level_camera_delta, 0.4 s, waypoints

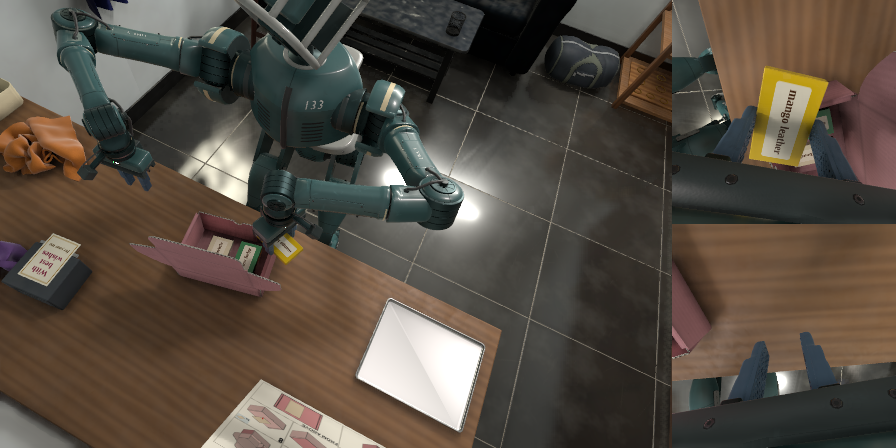R -393 832 553, -1 100 1, -95 -1 31, 34. L -40 820 408, -1 100 0, -69 -1 -72, 55. Base. Camera 974, 10 87 49, 99 -11 0

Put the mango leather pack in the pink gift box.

R500500500500500500500 L400516516499569500492 B500500500
